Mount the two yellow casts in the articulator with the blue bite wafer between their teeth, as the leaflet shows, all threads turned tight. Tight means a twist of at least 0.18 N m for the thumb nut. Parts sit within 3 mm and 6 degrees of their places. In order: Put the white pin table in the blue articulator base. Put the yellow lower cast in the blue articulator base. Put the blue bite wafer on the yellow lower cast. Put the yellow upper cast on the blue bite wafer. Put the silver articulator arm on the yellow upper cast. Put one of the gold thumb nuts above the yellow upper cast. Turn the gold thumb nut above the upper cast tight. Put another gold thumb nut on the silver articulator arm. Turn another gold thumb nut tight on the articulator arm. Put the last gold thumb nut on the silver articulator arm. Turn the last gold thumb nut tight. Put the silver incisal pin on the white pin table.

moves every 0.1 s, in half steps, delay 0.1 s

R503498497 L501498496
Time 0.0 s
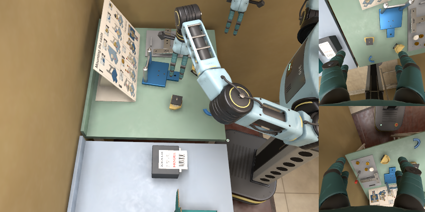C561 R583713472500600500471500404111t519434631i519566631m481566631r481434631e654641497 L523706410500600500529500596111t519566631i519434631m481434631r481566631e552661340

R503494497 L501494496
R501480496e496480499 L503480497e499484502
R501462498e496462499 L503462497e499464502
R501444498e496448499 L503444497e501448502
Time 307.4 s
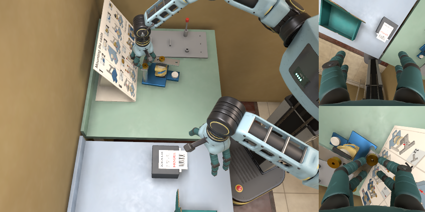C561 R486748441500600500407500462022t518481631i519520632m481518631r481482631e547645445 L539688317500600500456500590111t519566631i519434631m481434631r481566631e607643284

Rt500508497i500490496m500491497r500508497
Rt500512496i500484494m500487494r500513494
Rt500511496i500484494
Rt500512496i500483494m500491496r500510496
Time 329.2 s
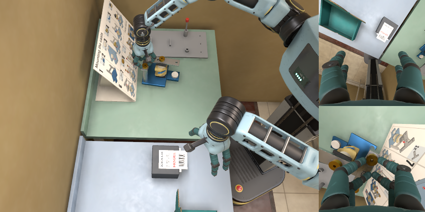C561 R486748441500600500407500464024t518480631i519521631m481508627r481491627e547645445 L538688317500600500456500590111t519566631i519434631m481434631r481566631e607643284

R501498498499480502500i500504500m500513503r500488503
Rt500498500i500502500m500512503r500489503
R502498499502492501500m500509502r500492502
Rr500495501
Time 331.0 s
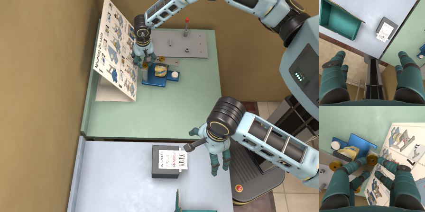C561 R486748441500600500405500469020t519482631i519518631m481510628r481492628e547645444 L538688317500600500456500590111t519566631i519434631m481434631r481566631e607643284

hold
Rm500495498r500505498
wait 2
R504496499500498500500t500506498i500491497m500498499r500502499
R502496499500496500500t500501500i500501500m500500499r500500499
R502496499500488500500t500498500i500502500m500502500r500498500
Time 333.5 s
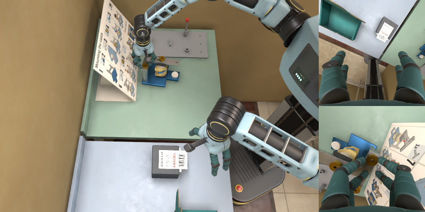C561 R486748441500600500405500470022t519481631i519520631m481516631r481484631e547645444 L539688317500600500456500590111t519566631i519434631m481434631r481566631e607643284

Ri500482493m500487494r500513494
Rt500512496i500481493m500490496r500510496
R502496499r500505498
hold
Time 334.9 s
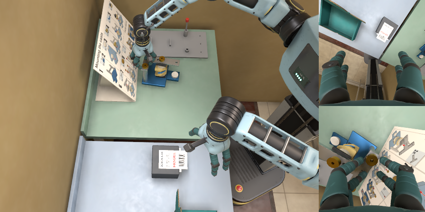C561 R486748441500600500410500457033t519475631i519525631m481521630r481479630e547646445 L539688317500600500456500590111t519566631i519434631m481434631r481566631e607643284

Rm500503501
Rr500498501
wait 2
R504496499500502500500t500505500i500494500m500495500r500505500
R504496499500506500500
R506496500502516501500t500505500i500494500m500494500r500505500e499502502
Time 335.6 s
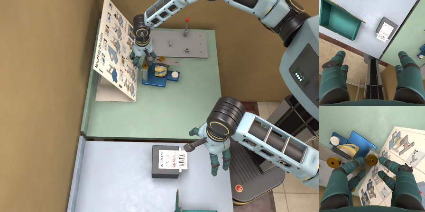C561 R486748441500600500409500458025t519479631i519521631m481521631r481479631e547646445 L539688317500600500456500590111t519566631i519434631m481434631r481566631e607643284

R508498500502524501500t500505500i500494500m500494500r500505500
R508498500500522500500t500501499i500497499m500498499r500501499
R506498500500514500500t500505498i500491497m500493498r500507498
Rt500508496i500485494m500489495r500512495
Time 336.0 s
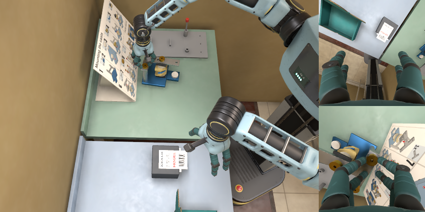C561 R486748441500600500405500469022t519481631i519520632m481516631r481483631e547645445 L539688317500600500456500590111t519566631i519434631m481434631r481566631e607643284

Rt500511496i500482492m500486494r500515494
Ri500483493r500511495
Ri500482494r500506498
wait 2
R504496501499498502500t500505499i500491497m500498499r500502499
R504498501499496502500t500501500i500500499m500499500r500500499
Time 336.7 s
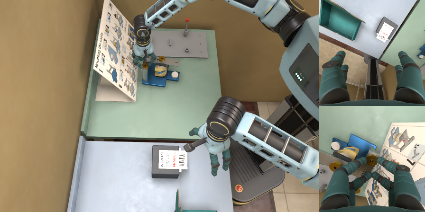C561 R486748441500600500405500470019t519482630i519518631m481506627r481493627e547645445 L538688317500600500456500590111t519566631i519434631m481434631r481566631e608643284

R502498501500490500500t500498500i500502500m500502500r500498500
R501498498500484500500t500496500i500504500m500504500r500496500
R501498498500480500500t500495499i500504499m500505500r500495500
R501498498500480500500t500496499r500496500
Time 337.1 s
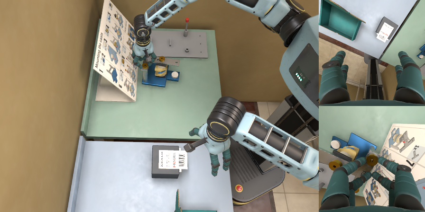C561 R486748441500600500407500464025t519479631i519521631m481509627r481491627e547646446 L539688317500600500456500590111t519566631i519434631m481434631r481566631e607643284

Rt500499500m500509502r500492502
Rt500500501i500501500m500510503r500490503
Rt500500501m500510503r500490503
Rm500507503
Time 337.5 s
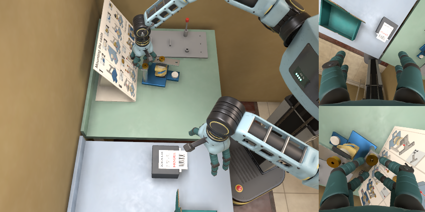C561 R486748441500600500410500457030t519477631i519524631m481517629r481483629e547646446 L538688317500600500456500590111t519566631i519434631m481434631r481566631e607643284

Rm500505501r500496501
Rm500503501r500497501
hold
Rt500504500i500495500m500496500r500503500
R504498499500502500500i500490500r500504500
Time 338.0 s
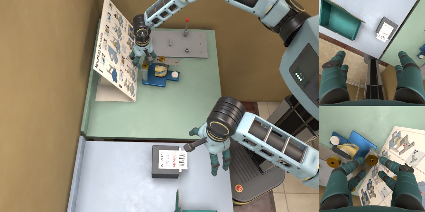C561 R486748441500600500410500457031t519477631i519524631m481523631r481477631e547646446 L538688317500600500456500590111t519566631i519434631m481434631r481566631e607643284

R504498499500506500500t500504500i500496500m500495500
R506498500500516500500t500504500m500496500r500504500
R508498500500522500500t500499500i500501499m500496500r500504500
R506498500500518500500t500499500i500501500m500496500
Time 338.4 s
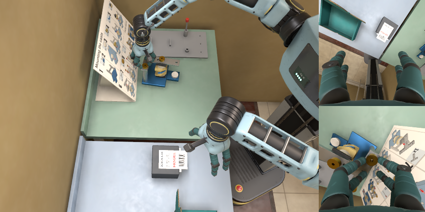C561 R486748441500600500407500462023t519481631i519520631m481518631r481481631e547646446 L538688317500600500456500590111t519566631i519434631m481434631r481566631e607643284

Rt500501500i500499500m500499500r500499500
Rt500506498i500492498m500495498r500505498
Rt500510497i500486496m500489496r500511496
Rt500511496i500483494m500486494r500515494
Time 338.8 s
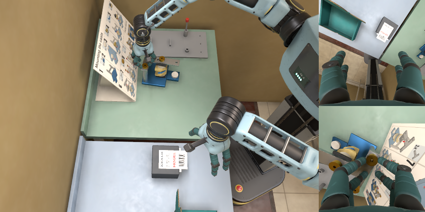C561 R486748441500600500405500468020t519482630i519519631m481512629r481486629e547646445 L538688317500600500456500590111t519566631i519434631m481434631r481566631e607643284

R504496499
Rt500511496i500484494r500507497
Rt500508498i500488496m500496499r500503499
Rt500503500i500496499m500499500r500501500
R502496499500496500500t500499500i500501500m500501500r500499500
R502496499500488500500t500497500i500503500m500503500r500497500
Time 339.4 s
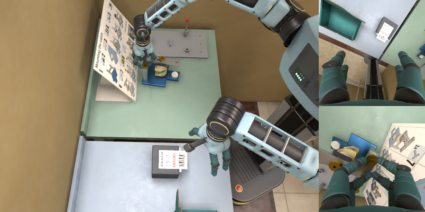C561 R486748441500600500405500468020t519482631i519519631m481506627r481493627e547645445 L538688317500600500456500590111t519566631i519434631m481434631r481566631e608643284

R501498498500482500500t500495499i500505499m500505500r500495500
R501498498499480502500
R501498498499482502500t500498500i500502500m500508501r500493501
R501498498500488500500m500510502r500491502
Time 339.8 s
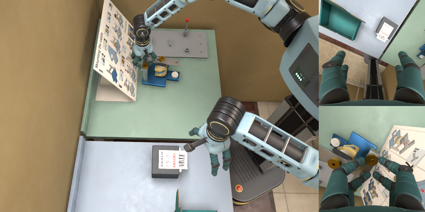C561 R486748441500600500409500459030t519477630i519523630m481511627r481488627e547646446 L539688317500600500456500590111t519566631i519434631m481434631r481566631e607643284

Rt500499501m500510503r500491503
Rm500508503r500492503
Rm500506502
R504496499r500496501
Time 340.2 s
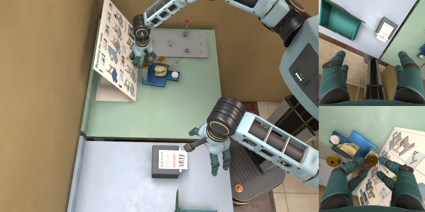C561 R486748441500600500411500455031t519476631i519524631m481520630r481480630e547646446 L539688317500600500456500590111t519566631i519434631m481434631r481566631e607643284

hold
hold
R504498499499502502500t500505500i500496500m500495500r500504500
R504498499499506502500m500495500
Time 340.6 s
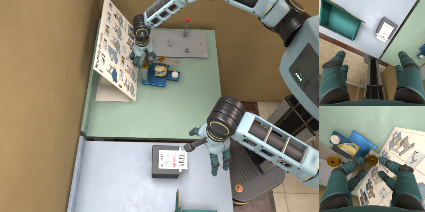C561 R486748441500600500411500455030t519477631i519523631m481523631r481477631e547646446 L539688317500600500456500590111t519566631i519434631m481434631r481566631e607643284

R506498500502516501500t500505500i500496500
R508498500502524501500t500505500i500496500m500495500r500504500
R506498500500522500500t499500500i500498500m500496500r500504500
R506498500500514500500i500501500r500504500
